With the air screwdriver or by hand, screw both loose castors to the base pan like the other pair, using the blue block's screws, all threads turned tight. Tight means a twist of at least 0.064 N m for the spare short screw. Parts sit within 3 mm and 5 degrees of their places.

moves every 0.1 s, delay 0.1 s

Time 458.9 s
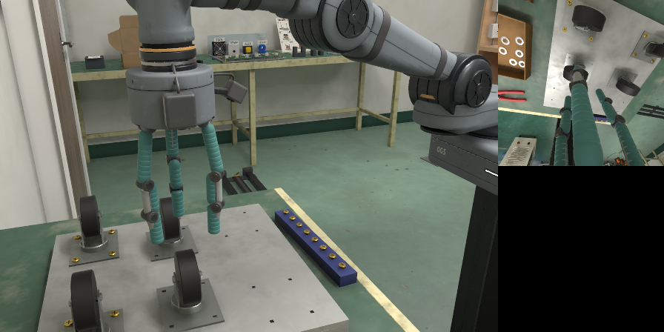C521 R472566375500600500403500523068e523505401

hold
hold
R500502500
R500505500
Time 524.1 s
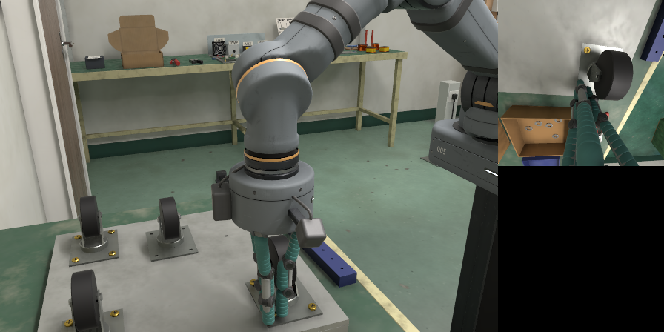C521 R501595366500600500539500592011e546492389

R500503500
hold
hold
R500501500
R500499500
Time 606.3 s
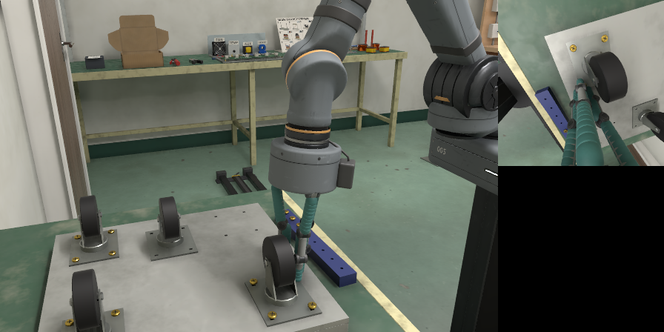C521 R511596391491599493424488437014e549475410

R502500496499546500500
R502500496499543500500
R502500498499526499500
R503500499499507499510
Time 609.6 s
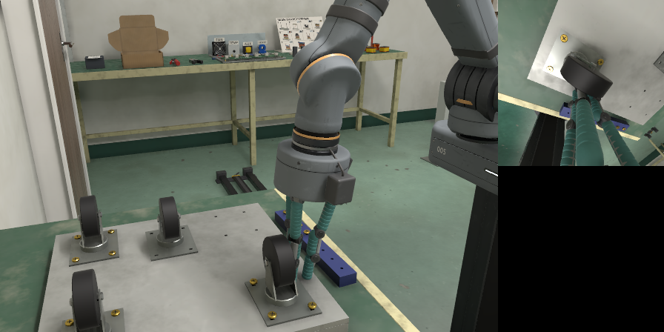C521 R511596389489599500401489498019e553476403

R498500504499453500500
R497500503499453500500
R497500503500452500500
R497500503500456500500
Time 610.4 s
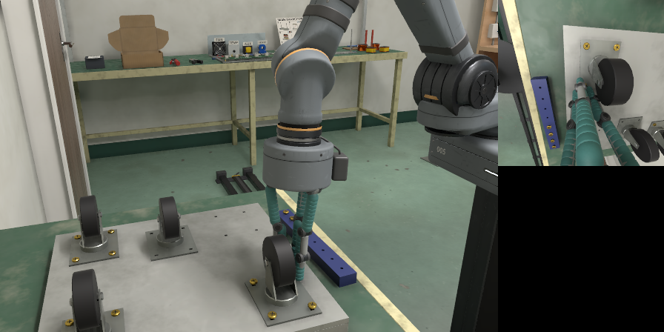C521 R510596391495599490454489412018e545476413

hold
R501500500500502500500
hold
R501500500501505500500
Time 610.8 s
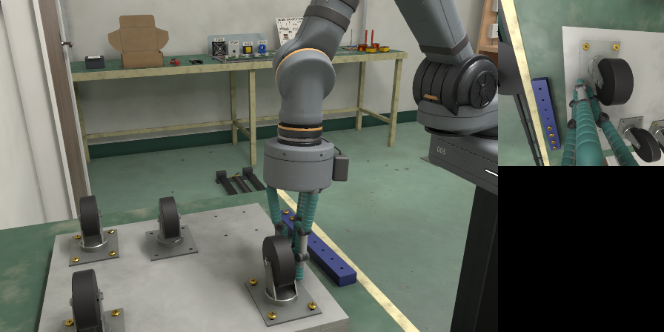C521 R510596391495599490453488413015e546475413

R502500499500521500500
R503500498500537500500e511499487
R503500498500544500500
R503500497500546499500
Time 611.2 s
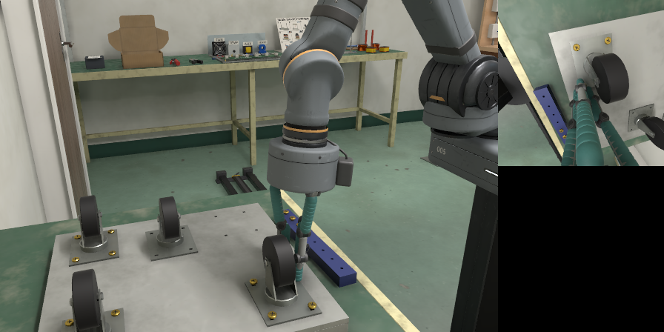C521 R510596391491599492429488430014e548475410

R502500496499546499500
R502500496499543499500
R501500498499527500500
R501500499
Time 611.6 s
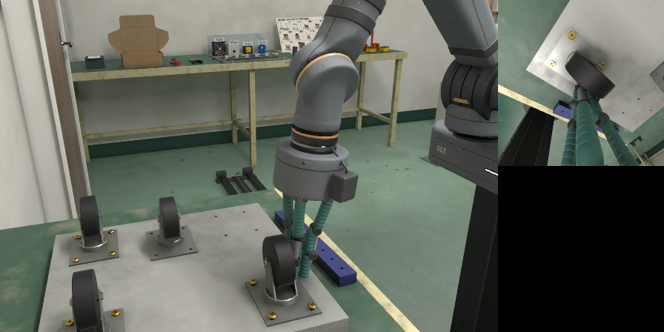C521 R511596389489599500401489490014e553476404

hold
hold
hold
hold
hold
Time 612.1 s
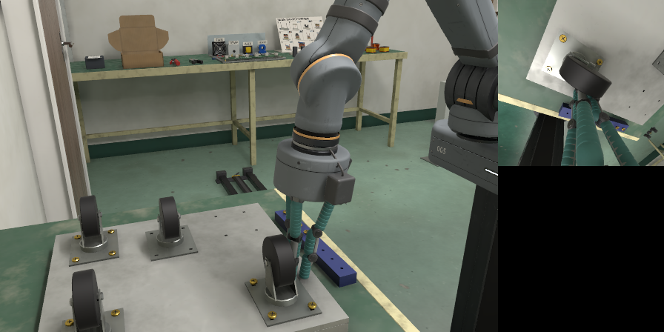C521 R511596389488599500401488498014e553476403

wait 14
R502500501500483499510
R502500503500465499505
R500499503500456500500
R497500504500451500500
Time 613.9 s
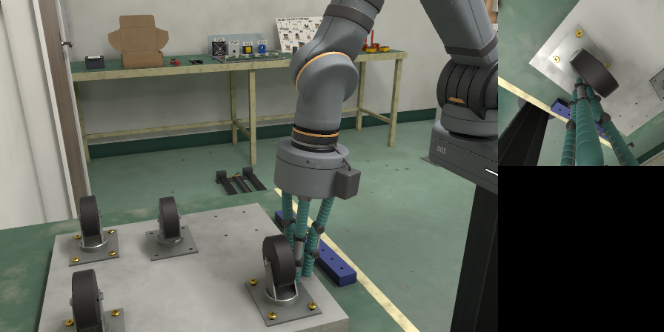C521 R512596390489599497404489473020e552475406

R495500503499449500500
R496500502499453499500
R498500501500471499500
R500501500500490500480
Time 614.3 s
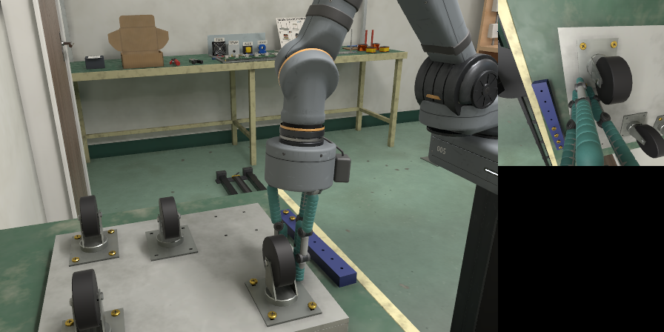C521 R510596391495599490451489414020e546475412

hold
R500500500500502500500
hold
R500500500500502500500
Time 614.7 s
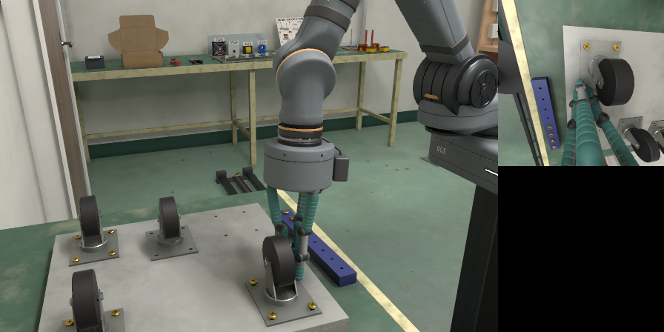C521 R510596391495599490454489412015e545475413

hold
R501500500500504500500
R502500499500520500500
R503500499500537500500e512500488
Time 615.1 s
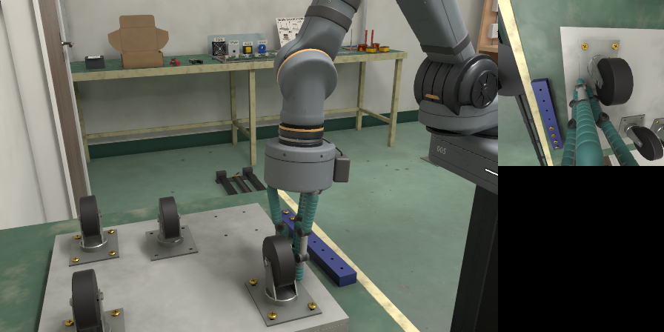C521 R510597391494599491447489416014e546475412

R503500498500544499500
R504500498500546499500
R504500498500546500500
R504500497499543500500
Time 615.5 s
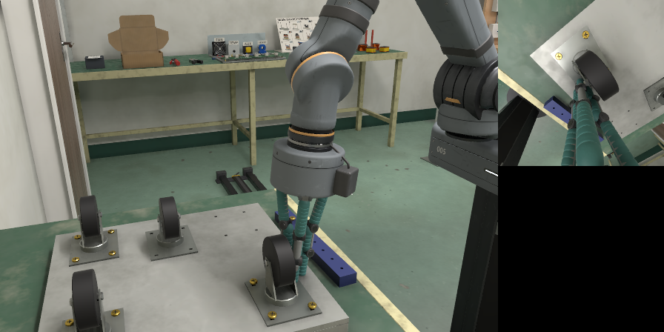C521 R510596390489599497407488466014e551476407

R503500498499527499500
R503500499500507499510
R503500501500485499505
R503499502500467499500
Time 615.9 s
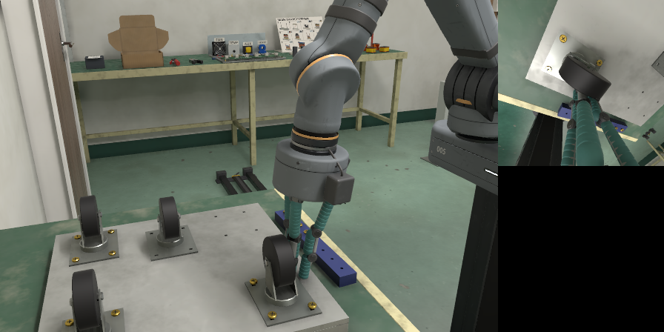C521 R511596389488599500401488493018e553476403

R499500504499456499500
R497500504499451500500
R497500503500450500500
R497500502500453500500
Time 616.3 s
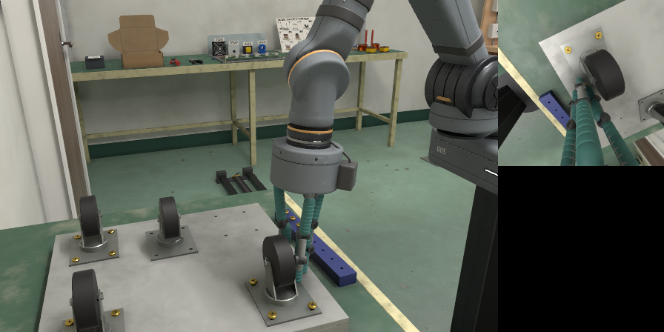C521 R511596391491599493426489433019e549475409

R497500501499470499500
R499501501499490499481
R500500500500500500500
R501500499
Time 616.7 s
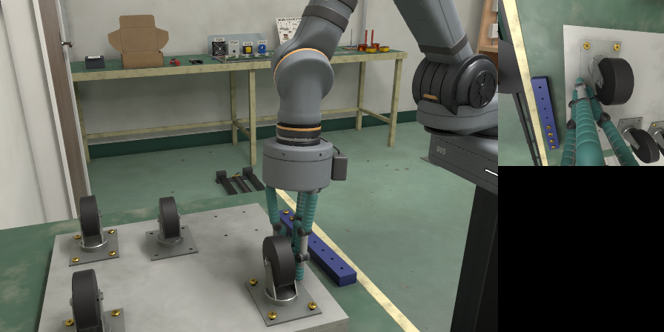C521 R510596391495599490454489412017e545475413

R500500500500502500500
hold
R500500500500501500500
R500500500500505500500
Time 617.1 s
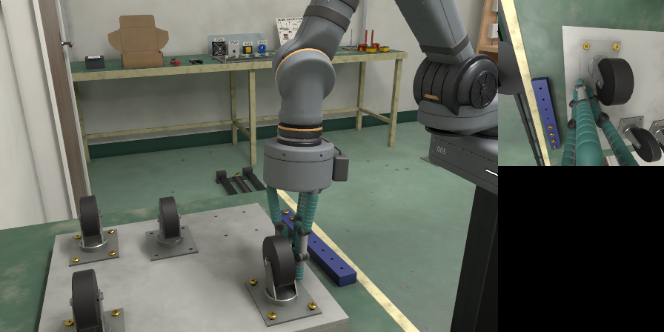C521 R510596391495599490453489413015e545475413

R502500499500521500500
R502500498500537500500
R502500497500544500500e514501484
R502500496500546500500
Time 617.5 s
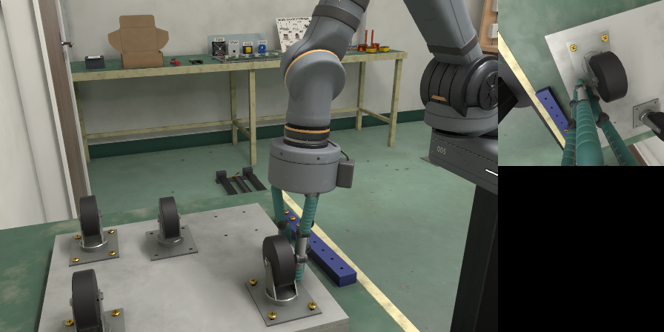C521 R511596391492599492429489430014e548475411

R502500496500546500500
R501500496499542500500
R500500497498527500500
R500500499499510500510
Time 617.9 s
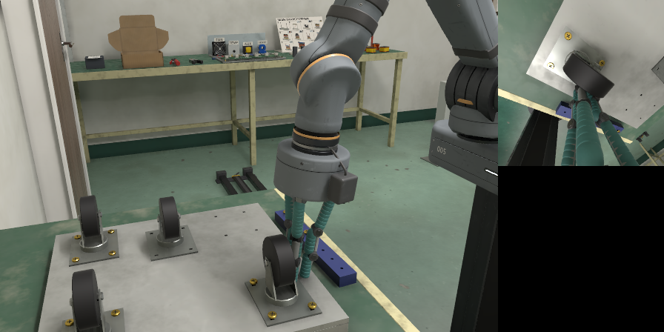C521 R511596389489599500401489494014e553476403

R500500499499501500505
hold
hold
hold
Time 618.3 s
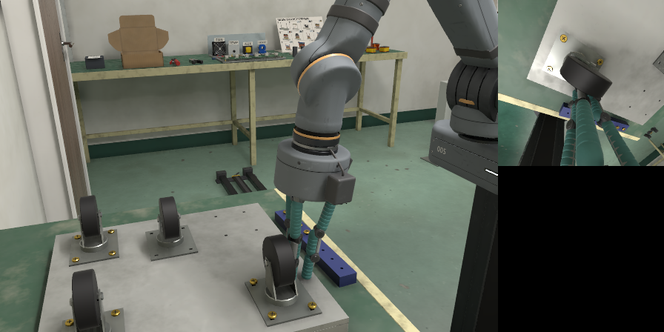C521 R511596389489599500401489498019e553476403

hold
R500500502500480500500
R500500504500460500500
R498500505500453500500
R497500504500453499500
